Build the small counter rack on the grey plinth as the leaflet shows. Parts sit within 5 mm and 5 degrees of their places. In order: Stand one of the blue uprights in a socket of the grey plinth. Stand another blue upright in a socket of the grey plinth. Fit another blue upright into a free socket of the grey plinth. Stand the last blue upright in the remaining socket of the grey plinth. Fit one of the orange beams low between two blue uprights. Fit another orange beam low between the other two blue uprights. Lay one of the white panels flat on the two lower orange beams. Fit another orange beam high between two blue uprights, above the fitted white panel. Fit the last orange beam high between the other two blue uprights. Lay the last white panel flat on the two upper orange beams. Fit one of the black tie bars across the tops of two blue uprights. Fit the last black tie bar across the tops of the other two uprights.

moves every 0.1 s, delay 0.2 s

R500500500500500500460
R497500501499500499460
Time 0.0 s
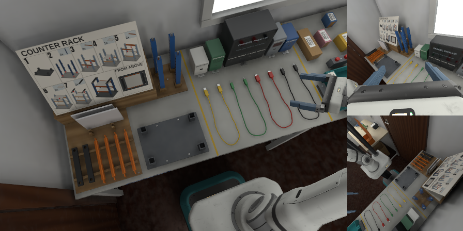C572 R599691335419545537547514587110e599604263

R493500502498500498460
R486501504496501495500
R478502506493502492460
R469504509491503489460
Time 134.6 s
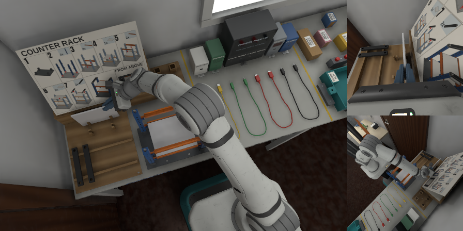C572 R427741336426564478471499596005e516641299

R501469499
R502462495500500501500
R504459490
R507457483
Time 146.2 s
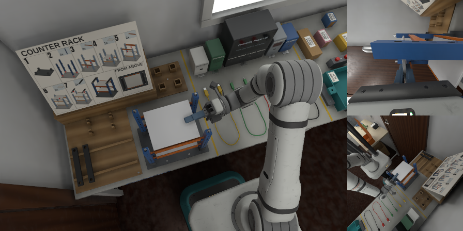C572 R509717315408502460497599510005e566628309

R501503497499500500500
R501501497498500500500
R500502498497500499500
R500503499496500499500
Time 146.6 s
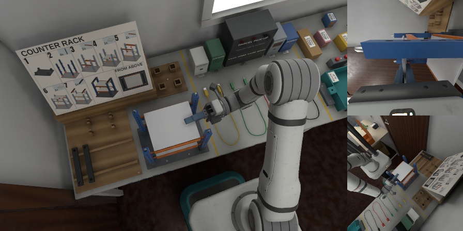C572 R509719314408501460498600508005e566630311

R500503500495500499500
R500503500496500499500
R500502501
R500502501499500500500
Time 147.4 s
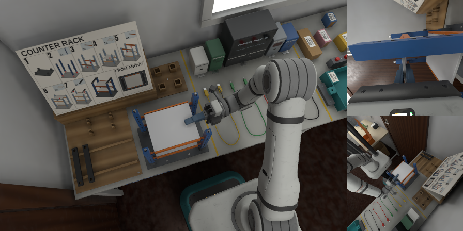C572 R509721314408500460500600500005e566632312

hold
hold
hold
hold
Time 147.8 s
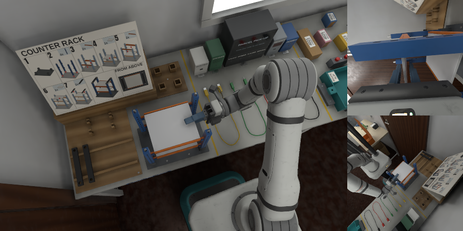C572 R509721314408500460500600500026e566632312

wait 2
R504499501
R509499504
R517498508
R523497510501501499500
R526492511503503498500
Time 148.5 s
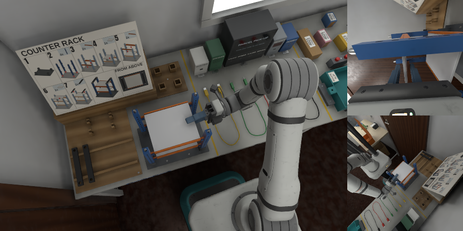C572 R511721315408500460500600500026e567632312

R524486511505505497500
R515481507508506494500
R504478503510507491500
R493478499512507489500
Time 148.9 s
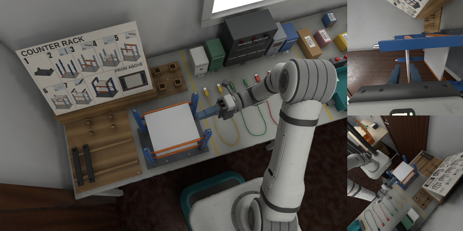C572 R521718320407504465503600504026e575628309

R484480496512506489500
R474486493512504488500
R466493491512502487512
R458499490512501486500
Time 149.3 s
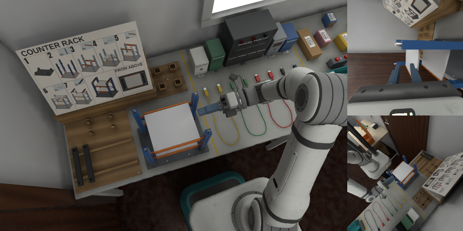C572 R520709320406523476518596520026e574613292

R454503489512500487500
R451504488512499488500
R451504488512499488500
R451503489512499489500
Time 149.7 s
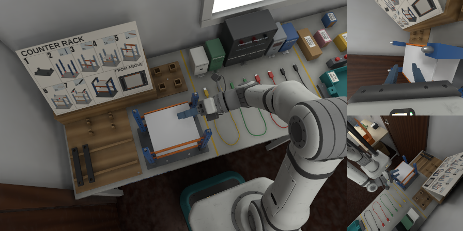C572 R502707315412544484536586536038e564604275

R451503489512500490500
R450503489511500492500
R450502489511501492500
R450502489510502493500
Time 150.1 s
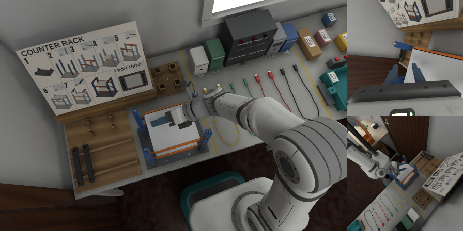C572 R481709310420560492549571550038e555601264

R449502489510503494500
R449503490510503494500
R450504490509504494500
R453509490508505493500
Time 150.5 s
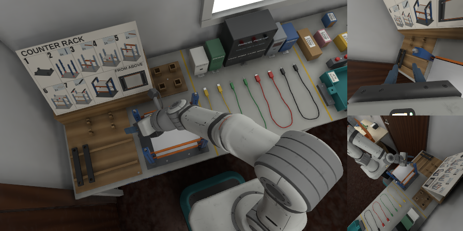C572 R460710305427568504557557559038e547601259

R457516490507507493500
R461525490506508492500
R466533490505509490500
R469537491505509489500
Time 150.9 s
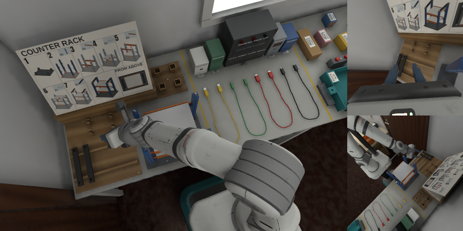C572 R440713300435574518567544560038e534605257

R470539491506510489500
R471540491507511489500
R472540490507511489500
R472540490506511490500
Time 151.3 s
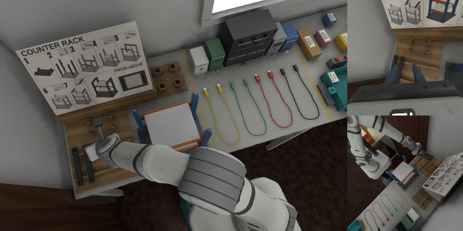C572 R426729296451581532580528553038e515615256

R472539491506512491500
R475535491507511493500
R480530491506510494500
R486521493504507497500
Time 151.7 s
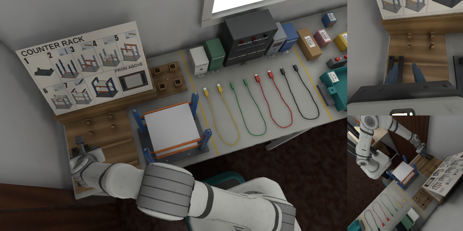C572 R414746292471584546591510539038e495632252

R492513496502504498500
R496505499
hold
hold
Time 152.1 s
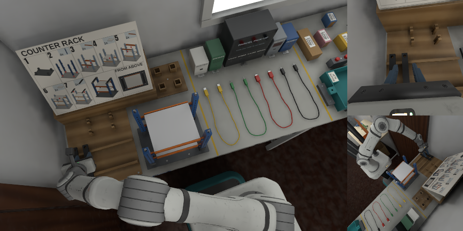C572 R408756289482582554596502529038e485645248

hold
R500505501
R499512503
R499521505
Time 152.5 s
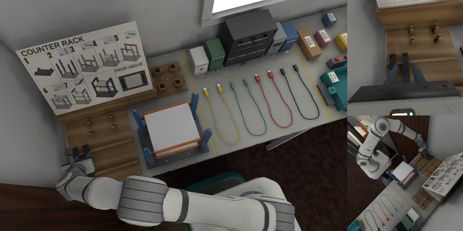C572 R407757289482582554596502529038e485645248

R499526507
R499523506
R499515504
R500507502
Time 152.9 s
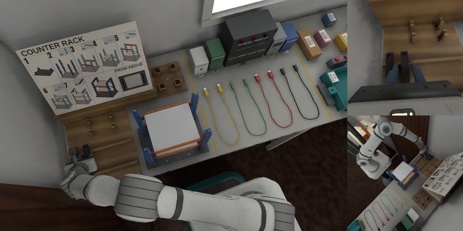C572 R407766291482582554596501529038e482651249

hold
R500500500
R500500499501500500462
hold
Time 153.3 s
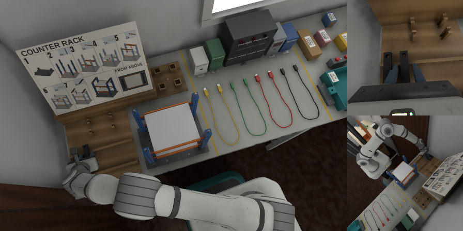C572 R406769292482582554596502529038e480654250

R500500500
hold
hold
hold
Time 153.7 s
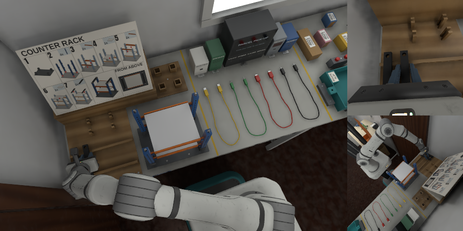C572 R406769292482581555596501529022e480654250

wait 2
R500495500
R500489500
R502479501
R505471501
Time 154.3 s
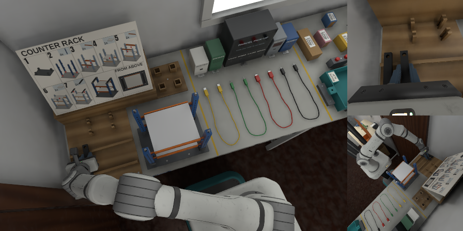C572 R406768292482581555596501529021e480654250

R512464503
R520460505
R528458506
R532458507
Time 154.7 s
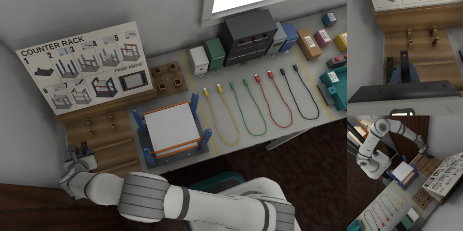C572 R410755293482581555596502529021e485645250

R534458508
R535459508
R536459508
R535459508
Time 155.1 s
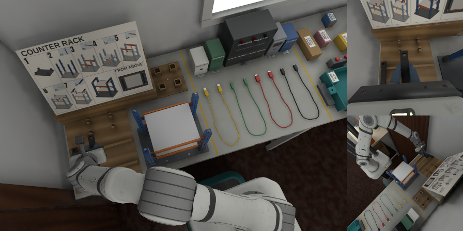C572 R424737296481581555596502530021e498628250

R535459508
R535459508
R535459509
R535459508
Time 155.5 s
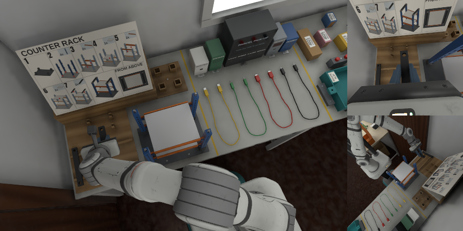C572 R439720299481581555596502530021e515613250

R536462508
R538466509
R542473511
R546480511
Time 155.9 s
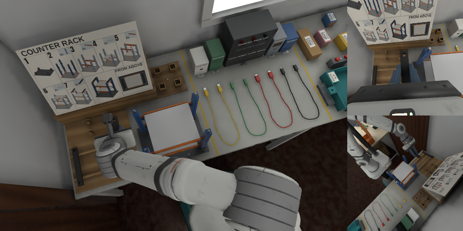C572 R454703303481581555596502530021e534603247

R549486512
R551491513500501499500
R551496516
R550500518
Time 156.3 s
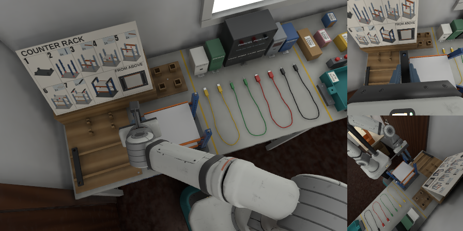C572 R474695308482581555596502530021e553597243

R548504521
R547507523
R547509523499500499500
R548508521
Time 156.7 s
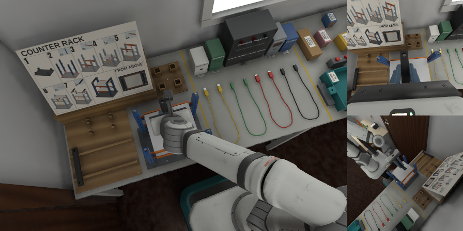C572 R496696317482582555596501529021e565596239

R545506517
R540504513
R528502508
R517501505
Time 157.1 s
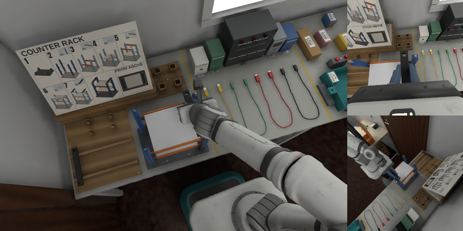C572 R515699325482582554596501529021e570595235

R508500502
hold
hold
hold
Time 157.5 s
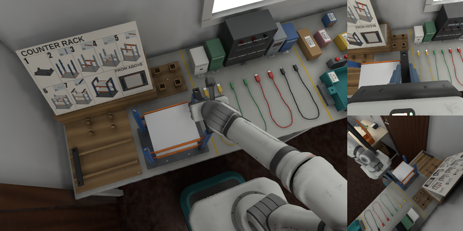C572 R522700327483582554596501529021e571595233

hold
R499502500501500500500
R498505501
R499506501
R499506500
